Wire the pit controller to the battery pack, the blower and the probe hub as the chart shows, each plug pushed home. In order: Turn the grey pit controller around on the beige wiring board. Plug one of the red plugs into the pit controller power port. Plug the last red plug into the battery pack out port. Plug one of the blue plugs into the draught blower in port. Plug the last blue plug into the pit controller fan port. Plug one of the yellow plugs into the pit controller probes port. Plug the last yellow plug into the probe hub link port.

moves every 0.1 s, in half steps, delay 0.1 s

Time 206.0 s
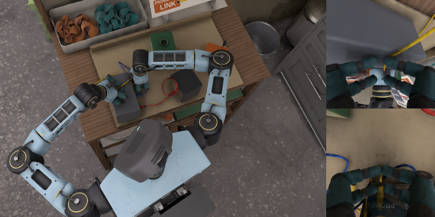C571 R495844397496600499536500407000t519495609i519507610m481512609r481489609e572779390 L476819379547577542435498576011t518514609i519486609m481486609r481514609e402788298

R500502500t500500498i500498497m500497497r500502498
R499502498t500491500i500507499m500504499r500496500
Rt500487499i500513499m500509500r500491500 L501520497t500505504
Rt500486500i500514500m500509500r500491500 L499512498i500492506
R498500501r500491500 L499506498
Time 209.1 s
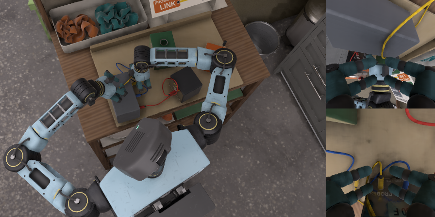C571 R496835398496600499536501407026t519479609i519521609m481521609r481478610e574776390 L475807379548577542435500576013t518515610i519486609m481486609r481514609e401782299

R501398497 L442430451490500511500
R498398497e491462505 L416460432486500516500
R498396497e488458503 L400486418483500518500
R498398497 L396496414484500519500
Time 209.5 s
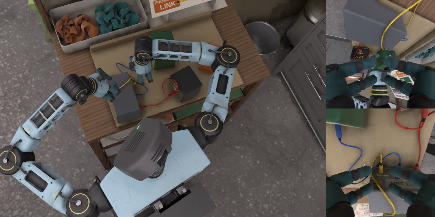C571 R496816398495600499536501407026t519479609i519521609m481521609r481479609e574768390 L465794371543582538434500575012t518514609i519486609m481486609r481514609e395774292

R500410496 L393500413482500520500
R501428497 L394500415482502520500
R501454497 L394500415479502520500
L396500414480502521500
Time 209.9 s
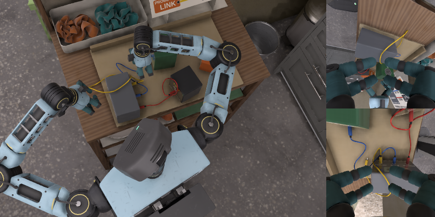C571 R496803398496600499536501407026t519479609i519521609m481521609r481479609e573764390 L449794358535588531434499575012t518514609i519486609m481486609r481514609e390772281

L396500414480500521500
L396500414480500521500
L395500412480500521500
L395500412480500521500
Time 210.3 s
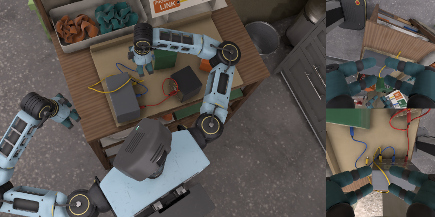C571 R496800398496600499536500407026t519479609i519521609m481521609r481479609e573763391 L429794342523595521434499576012t518514609i519486609m481486609r481514609e387769264

L395500412480500521500
L396502414480500521500
L396500414480500521500
L397502416480500521500
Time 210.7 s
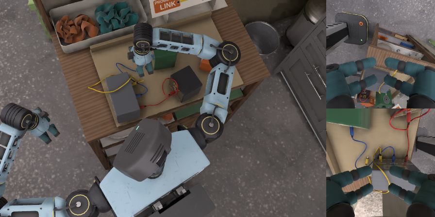C571 R496800398496600499536500407026t519479609i519521609m481521609r481479609e573763391 L413794329513598512434499576012t518514609i519486609m481486609r481514609e387768254

L408504423483498518500
L424508437486500516500
L453506458490500511500
L478504479
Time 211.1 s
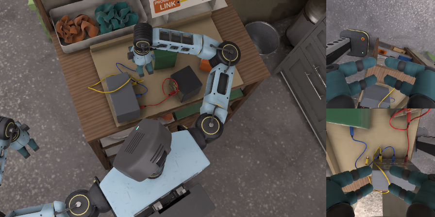C571 R496800398496600499536500407026t519479609i519521609m481521609r481479609e572763391 L396794316503600503434500575012t518514609i519486609m481486609r481514609e389767243

R503500501
hold
hold
hold
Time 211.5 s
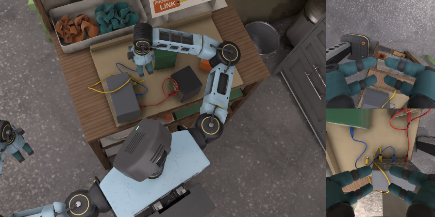C571 R496800398496600499536500407026t519479609i519521609m481521609r481479609e572763391 L393795313500600500434500575012t518514609i519486609m481486609r481514609e390767241

hold
hold
R503496498 L503500501
hold
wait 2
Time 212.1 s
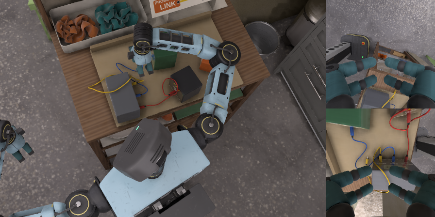C571 R496800398496600499536500407026t519479609i519521609m481521609r481479609e573763391 L393795313500600500434500575012t518514609i519486609m481486609r481514609e389767242

hold
B500495494
B500484482
B500471467
B499460454
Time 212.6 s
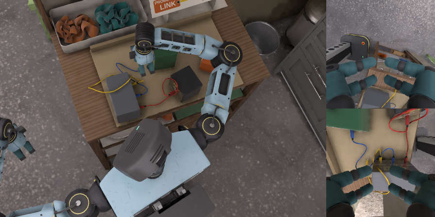C571 R502799400497600499533500406026t519479609i519521609m481521609r481479609e583763391 L396796318501600501437500578012t518514609i519486609m481486609r481514609e393767251

B499450443
B498442434
B497437428
B497435425
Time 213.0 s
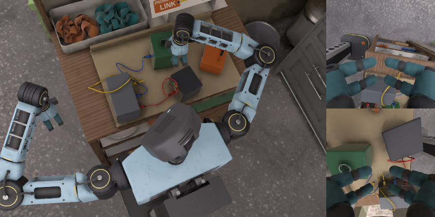C571 R537800411496600499519500402026t519479609i519521609m481521609r481479609e612763389 L421795346500600500449500586012t518514609i519486609m481486609r481514609e404767276

B497436426
B497439429
B497444435
B499452444
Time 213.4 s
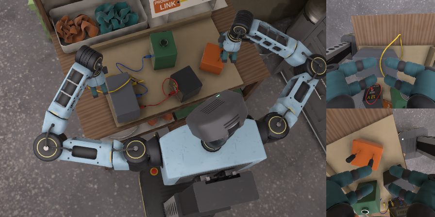C571 R595800415496600500495500400026t519479609i519521609m481521609r481479609e666763375 L466795379500600500471500596012t518514609i519486609m481486609r481514609e436767318

B499462456
B500473469
B500486484
hold
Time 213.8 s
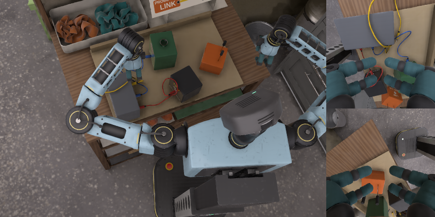C571 R622800412495600501484500401026t519479609i519521609m481521609r481479609e683763367 L490795391500600500481500598012t518514609i519486609m481486609r481514609e450767331

hold
hold
L504498497
hold
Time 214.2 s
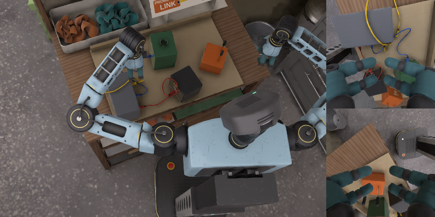C571 R622800412496600501483500401026t519479609i519521609m481521609r481479609e684763367 L490795392501600500482500598012t518514609i519486609m481486609r481514609e451767332

hold
hold
hold
R474496502507478495500t500494502i500505502m500505502r500495502 L475506500500498500500t500506500i500495500m500494500r500506500
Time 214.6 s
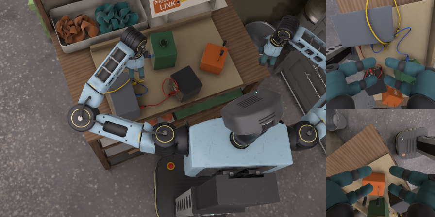C571 R623800412496600501483500401026t519479609i519521609m481521609r481479609e684763367 L491795392500600500482500598012t518514609i519486609m481486609r481514609e451767332

R450496510516452491500t500483513i500518515m500519515r500481515 L452510504
R422496515525426484500t500474521i500526522m500526522r500474522 L420518510500496500500
R405498518527412478500t500463519i500538519m500538519r500461519 L399524512500494500500
R396500517527406474500t500470510i500527511m500527511r500473511 L387528513502492501500
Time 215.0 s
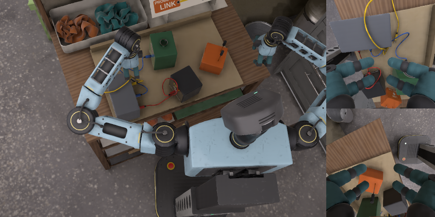C571 R616799414500600508506508400055t519464621i519535621m481535621r481465621e680762371 L484796393501600500481500598022t518519609i519481609m481481609r481519609e450767329

R393500518528402469500i500519503m500519503r500481503 L383528513502494501500
R393500518527402467500i500510500m500510500r500491500 L384528514501494503500
R395500519525404461500 L384528514501494503500
R397508520522408458500 L387528513501492503500
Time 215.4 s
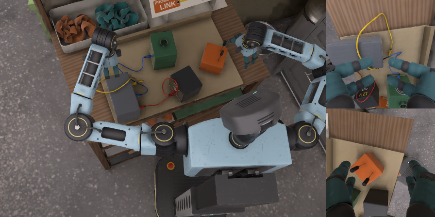C571 R598799418508596525561516422112t519434631i519563632m481564631r481436632e665760380 L464801395501600500477500597023t518520609i519481609m481480609r481520609e449767323

R404518519521414457500 L391526513
R425540513517434468500 L411520510501494503500
R454560505511456479500 L435514507
R483576502e483522507 L467506503
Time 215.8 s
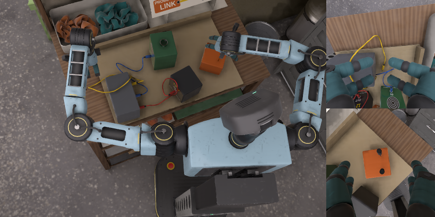C571 R581802422514590542593503463112t519434631i519566631m481567631r481434631e649757385 L445806398502600500473501596023t518520609i519481609m481480609r481520609e449768323

R498578499
R503574499
R502564496
R502542496 L501498498
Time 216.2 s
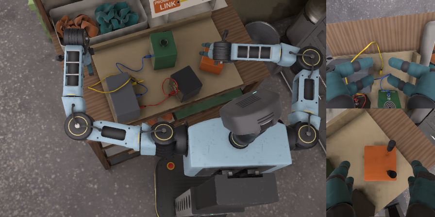C571 R578815422514588545596499472112t519434631i519566631m481567631r481434631e647761386 L441807398500600500473500596023t518520609i519481609m481480609r481520609e449768324

R502522496
hold
hold
hold
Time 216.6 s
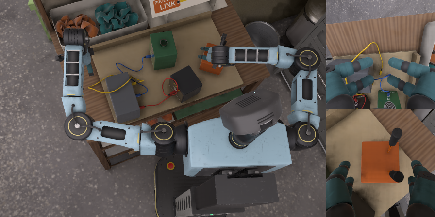C571 R578821422514588545596500472112t519434631i519566631m481567631r481434631e646764387 L441807399500600500473500596023t518520609i519481609m481480609r481520609e449768324

hold
hold
R503498499
L504498497
L505496498
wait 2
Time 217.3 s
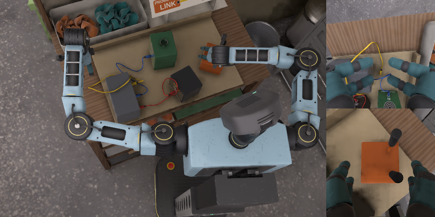C571 R578821422514588545596500472112t519434631i519566631m481567631r481434631e647764387 L441807399500600500473500596023t518520609i519481609m481480609r481520609e449768324

hold
R501518498
R499538497
R499554497
R499554497
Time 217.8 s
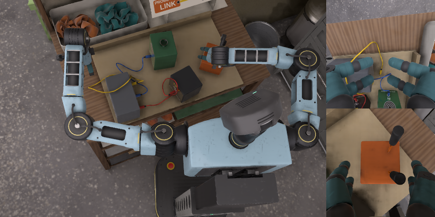C571 R578825422514588545596500472112t519434631i519566631m481567631r481434631e646766387 L441807399500600500473500596023t518520609i519481609m481480609r481520609e449768324

R501550498502500501500
R502544496
R504530497
Rm500499500
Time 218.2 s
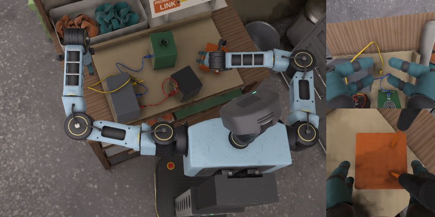C571 R578833422514588545596500472112t519434631i519566631m481567631r481434631e645770387 L441807399500600500473500596023t518520609i519481609m481480609r481520609e449768324

hold
L501500498
Rr500501500
Rt500506500i500494500
Rt500512500i500488500
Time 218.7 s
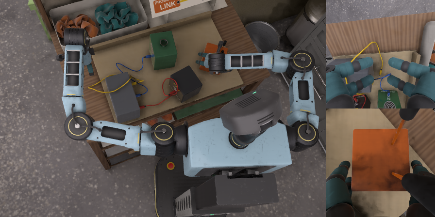C571 R578834422513588545596500472112t519434631i519566631m481567631r481433631e645770387 L441807399500600500473500596023t518520609i519481609m481480609r481520609e449768324

hold
Rt500510499i500490499
Rt500510503i500483504m500477506r500523506
Rt500524503i500461502m500453504r500547504
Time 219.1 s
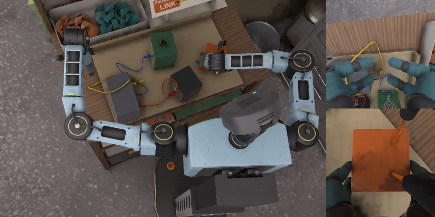C571 R578834422513588545596500472097t519444631i519558631m481565631r481436632e645770387 L441807399500600500473500596023t518520609i519481609m481480609r481520609e449768324

Rt500537501i500442495m500435497r500563497
Rt500538499i500442493m500440496r500559496
Ri500442493m500443497 L503498499
Ri500443493r500556496
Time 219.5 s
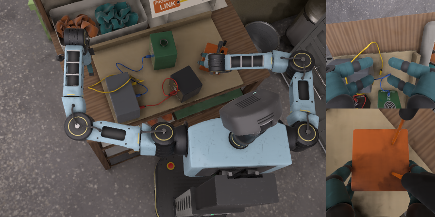C571 R578834422514588546596500472094t519445632i519556632m481558633r481443633e645770387 L441807399500600500473500596023t518520609i519481609m481480609r481520609e449768324

hold
Rr500553496
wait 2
R503478499
R503458499497504501500
R499454502499520502500
R497468505500538500500
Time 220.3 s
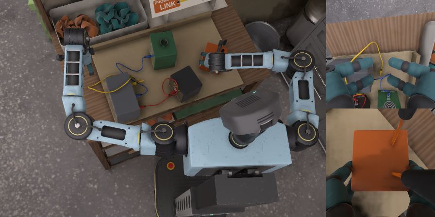C571 R578832423514588545596500471094t518445632i519556632m481558633r481443633e645769387 L441807399500600500473500596023t518520609i519481609m481480609r481520609e449768324

R494486503502548501500
R495502504503544499500
R498512504503528499500
R502518501
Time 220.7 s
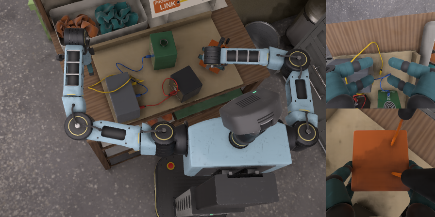C571 R577829424524588540586500449094t518445632i519556632m481558633r481443633e639769388 L441807399500600500473500596023t518520609i519481609m481480609r481520609e449768324

R502520496i500442493m500445497
R503518495
R500512496
R502506496
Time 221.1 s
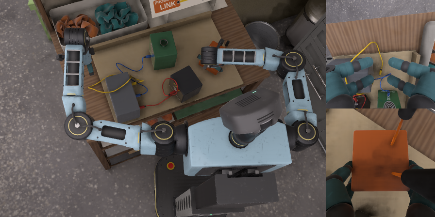C571 R578833424526588539583500444094t518445632i519556632m481558633r481443633e637771388 L441807399500600500473500596023t518520609i519481609m481480609r481520609e449768324

hold
hold
hold
R501494498500500500500
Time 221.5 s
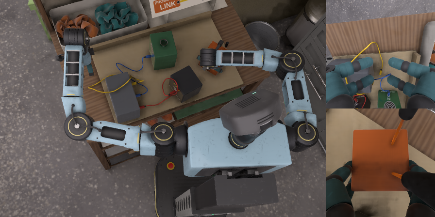C571 R577834424527587540583500444094t519445632i519556632m481558633r481443633e637772388 L441807399500600500473500596023t518520609i519481609m481480609r481520609e449768324

hold
hold
R502496496m500446497r500553497
R502494496500500500500
hold
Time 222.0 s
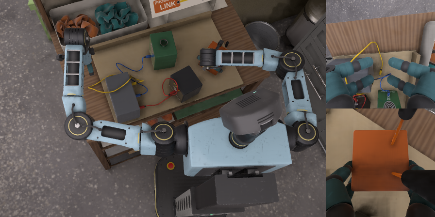C571 R577834424528587541583500444094t518445632i519555632m481558632r481443633e636771388 L441807399500600500473500596023t518520609i519481609m481480609r481520609e449768324

hold
hold
R502494496
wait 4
R502498496t500521502i500467501m500470503r500529503
Rt500502501i500497501m500497501r500503501
Rt500498500i500502500m500502500r500498500
Rt500497500i500504500m500504500r500496500
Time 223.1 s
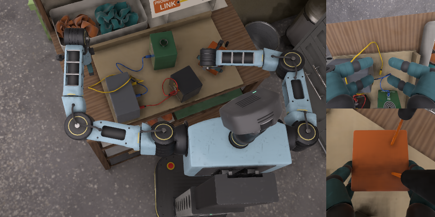C571 R577834424528587541583500444096t518444632i519556632m481559632r481442633e636771388 L441807399500600500473500596023t518520609i519481609m481480609r481520609e449768324

Rt500492500i500506500m500503500r500496500
Rt500491500i500507500m500503500r500496500
Rm500502500r500496500
Rt500498500m500502500r500497500
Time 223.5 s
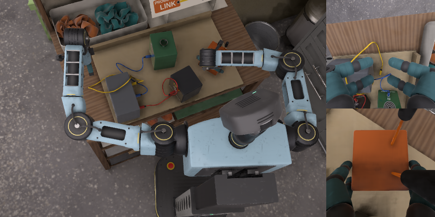C571 R577834424528587541583500444111t518436632i519563632m481565631r481435632e636771388 L441807399500600500473500596023t518520609i519481609m481480609r481520609e449768324

hold
Rt500501500i500500499
Rr500501500
Rr500502500
Rr500503500
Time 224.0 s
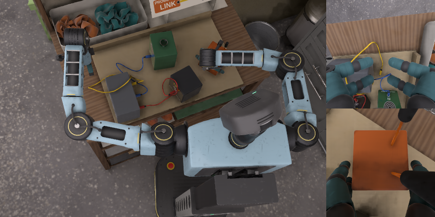C571 R577834424528587541583499444112t518434631i519565631m481568631r481432631e636771388 L441807399500600500473500596023t518520609i519481609m481480609r481520609e449768324

Rm500498500
Rr500502500
Rr500502500
R503490499498500504500t500511499i500489500r500501500 L505512496500496500500
R503470499t500512499i500487500 L507542495500490500500
R504444500498500504500t500511499i500488500 L513576493500484500500
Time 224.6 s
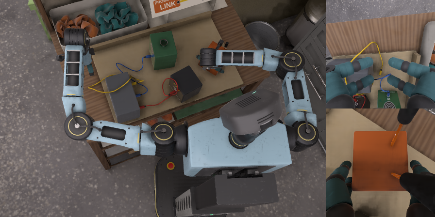C571 R577833424527587540583500444105t518439632i519561631m481566631r481434631e636771388 L441809399500600500471500596023t518520609i519481609m481480609r481520609e449768324

R504424497t500508500i500489500 L516606491500478500500
R506406497499496502500t500513502i500481502m500478504r500522504 L517614489501476498500
R512398495497486501500t500527500i500461498m500454502r500547502 L515602490503478499500
R525408491496466503500t500502500i500499500m500498500r500502500 L511572492502484501500
